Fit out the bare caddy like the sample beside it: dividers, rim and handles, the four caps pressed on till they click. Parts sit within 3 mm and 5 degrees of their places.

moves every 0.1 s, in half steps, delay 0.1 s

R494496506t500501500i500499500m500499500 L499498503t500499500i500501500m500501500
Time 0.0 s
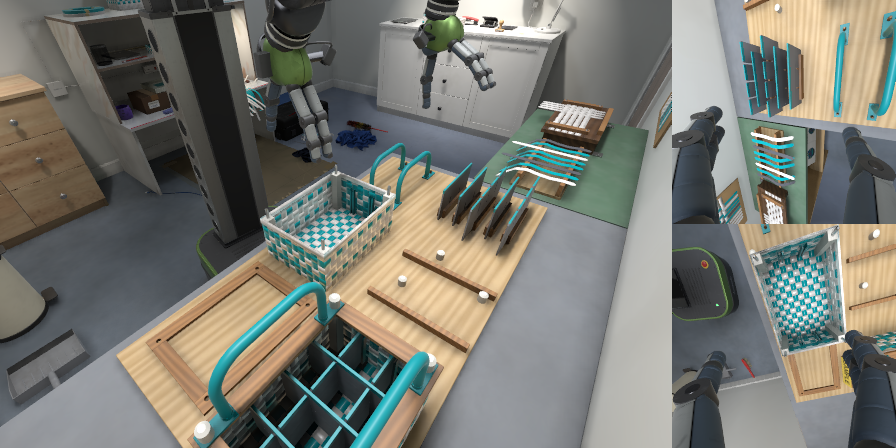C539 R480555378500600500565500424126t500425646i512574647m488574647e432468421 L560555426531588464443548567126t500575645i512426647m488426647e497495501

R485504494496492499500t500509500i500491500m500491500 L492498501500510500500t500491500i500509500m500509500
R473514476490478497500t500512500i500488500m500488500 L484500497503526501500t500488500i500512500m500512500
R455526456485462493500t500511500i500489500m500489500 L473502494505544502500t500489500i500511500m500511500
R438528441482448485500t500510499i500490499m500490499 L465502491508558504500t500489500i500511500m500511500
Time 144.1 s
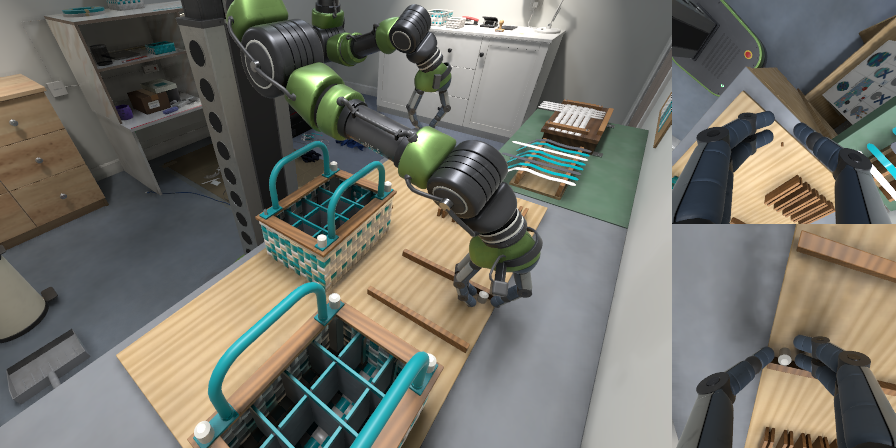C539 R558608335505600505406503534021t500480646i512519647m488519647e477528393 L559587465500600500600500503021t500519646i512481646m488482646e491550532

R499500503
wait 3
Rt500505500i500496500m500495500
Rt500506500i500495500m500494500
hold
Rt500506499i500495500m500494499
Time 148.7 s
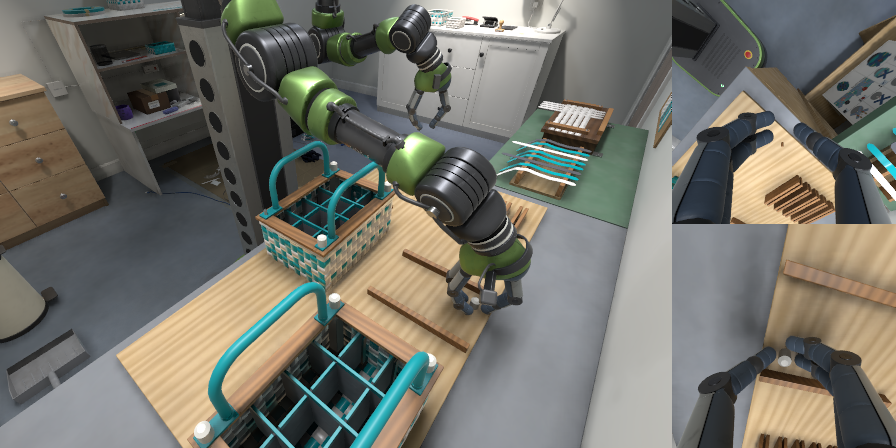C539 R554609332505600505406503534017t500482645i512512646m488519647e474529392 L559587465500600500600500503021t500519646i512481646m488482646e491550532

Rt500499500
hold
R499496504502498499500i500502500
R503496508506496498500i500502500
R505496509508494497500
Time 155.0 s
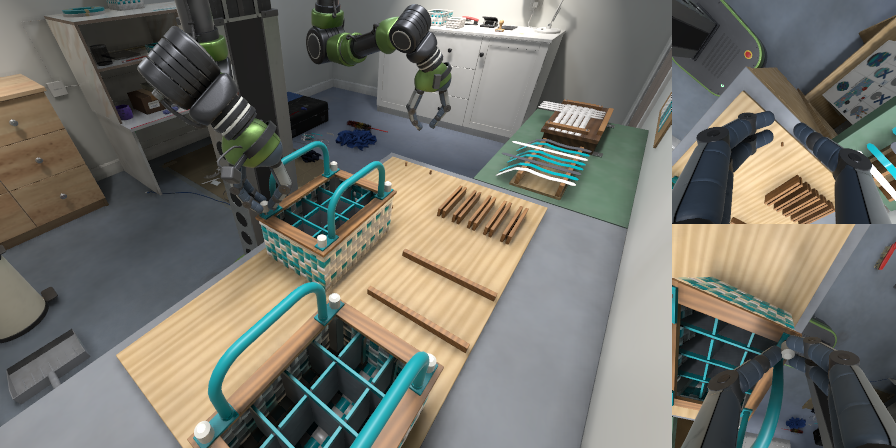C539 R466580367501599512401499514005t500490646i512511647m488512647e429551442 L559587465500600500600500503021t500519646i512481646m488482646e491550532

R498508501
R498508501
hold
hold
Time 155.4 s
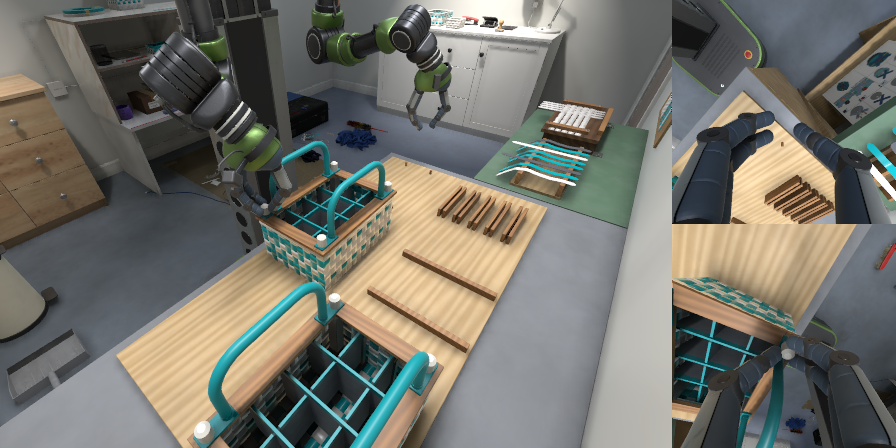C539 R466582367501599512401499514005t500490646i512511647m488512646e428551443 L559587465500600500600500503021t500519646i512481646m488482646e491550532

hold
Rt500502499i500498499m500498499
Rt500501500i500499500m500499500
Rt500498500i500502500m500502500
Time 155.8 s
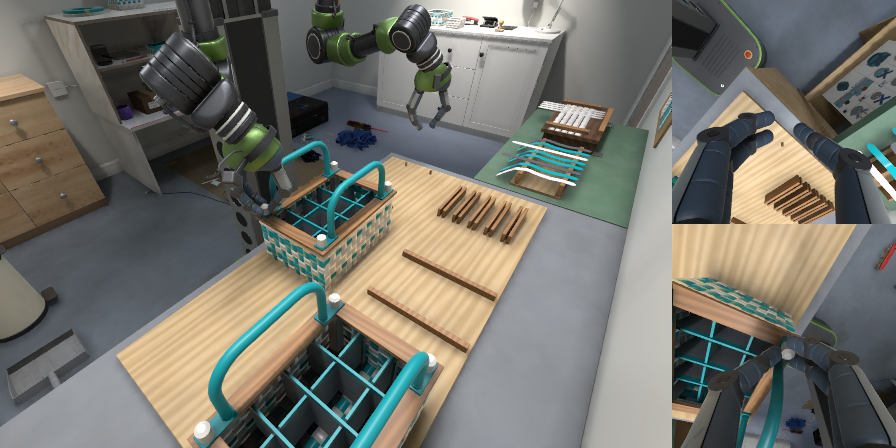C539 R466582367501599512401499514005t500489646i512511647m488512647e429551443 L559587465500600500600500503021t500519646i512481646m488482646e491550532

Rt500497500i500503500m500503500
Rt500496500i500504500m500504500
Rt500492500i500508500m500508500
Ri500506500
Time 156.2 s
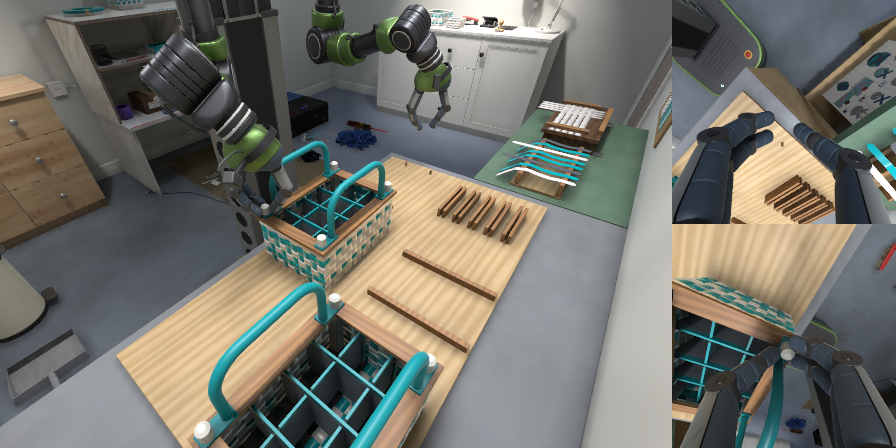C539 R466582367501599512401499514011t500486646i512514647m488515647e428551443 L559587465500600500600500503021t500519646i512481646m488482646e491550532

Ri500503500m500503500
hold
Rm500498500
Rm500499500
hold
R499494503
R499484503
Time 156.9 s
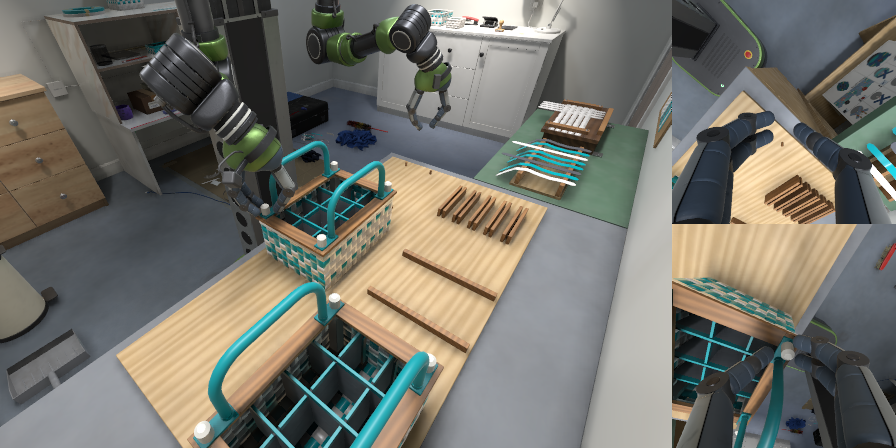C539 R466582367501599512401499514021t500480646i512518647m488519647e428551443 L559587465500600500600500503021t500519646i512481646m488482646e491550532

R496476501499500498500
R490474501498500494500
R480480505499502490500
R468488507497502486500
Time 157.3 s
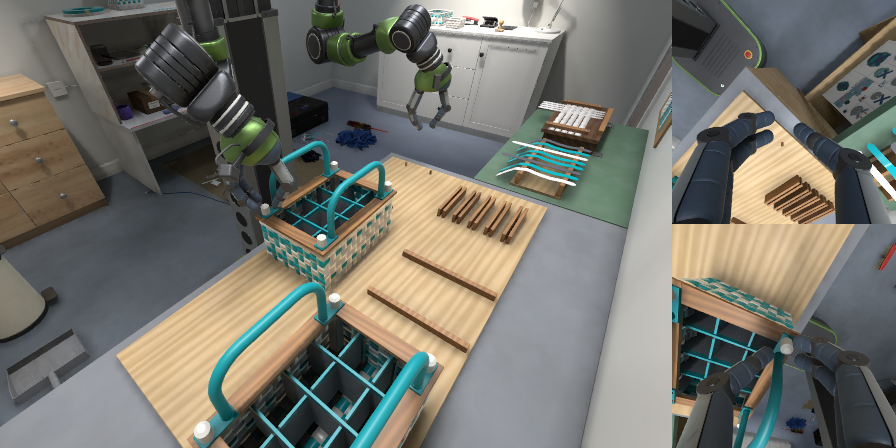C539 R465578367503599511401501514021t500480646i512518647m488519647e429551443 L559587465500600500600500503021t500519646i512481646m488482646e491550532

R467494507497502484500
R470500506497500486500
R482504504
R491504503501500496500
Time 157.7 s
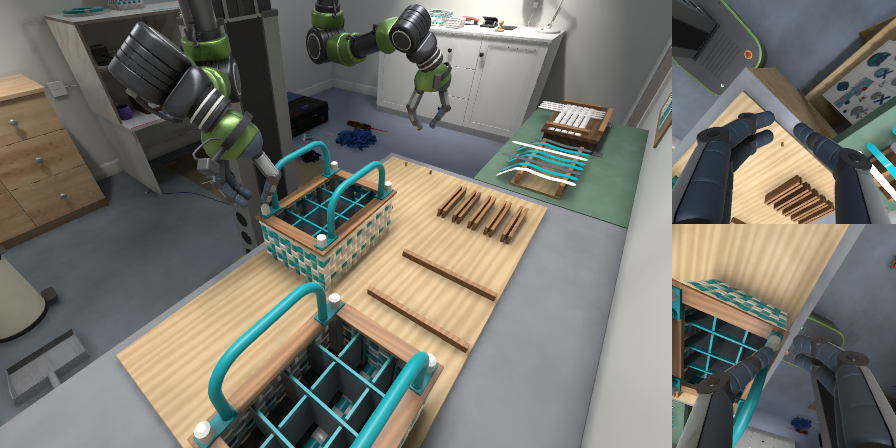C539 R461577367511599510402509515021t500480646i512518647m488519647e429550446 L559587465500600500600500503021t500519646i512481646m488482646e491550532

hold
hold
hold
R499504503
R497508503
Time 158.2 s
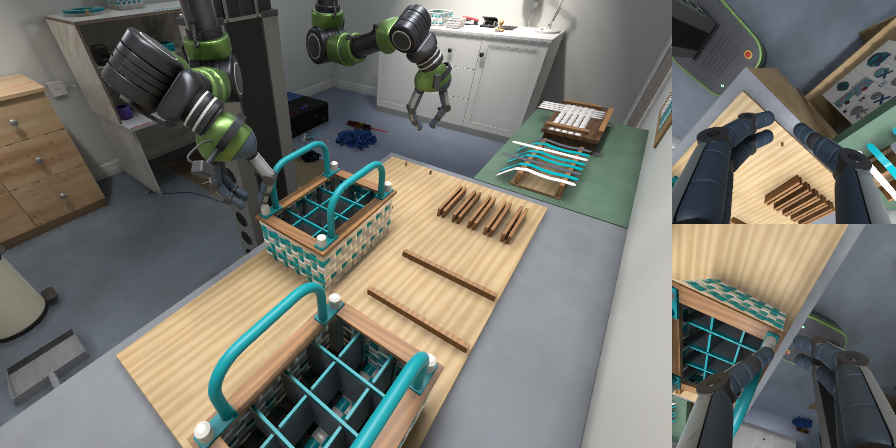C539 R460578368513599510402511515021t500480646i512518647m488519647e430550447 L559587465500600500600500503021t500519646i512481646m488482646e491550532

R497514503
R495518504
R496524506t500501500
R496528508t500501500
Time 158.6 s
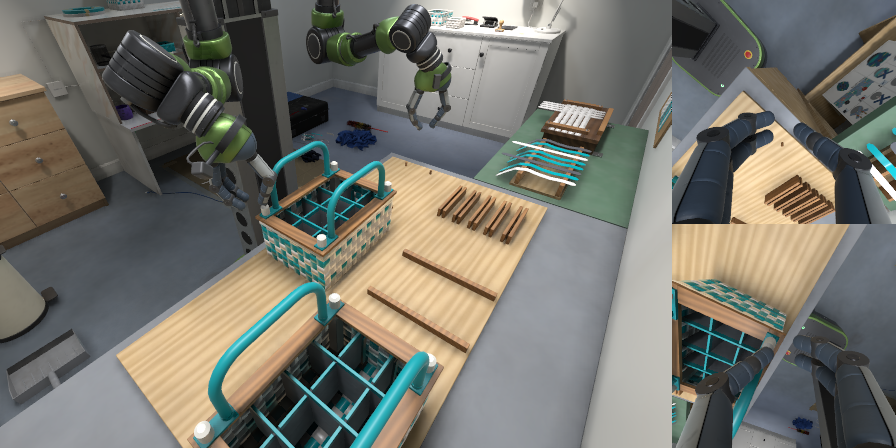C539 R460579367513599509402512515022t500480646i512518647m488519647e430550447 L559587465500600500600500503021t500519646i512481646m488482646e491550532

R496532508
R494538508
R494540508
R494542508t500501502
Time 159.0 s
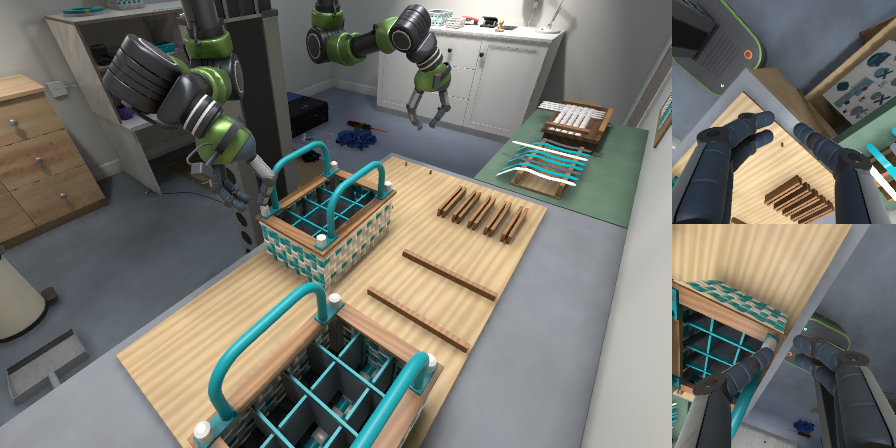C539 R460579368516599507402514515022t500480644i512518647m488519647e430550449 L559587465500600500600500503021t500519646i512481646m488482646e491549532

R494542508
R494542508t500501503
hold
Rt500501504
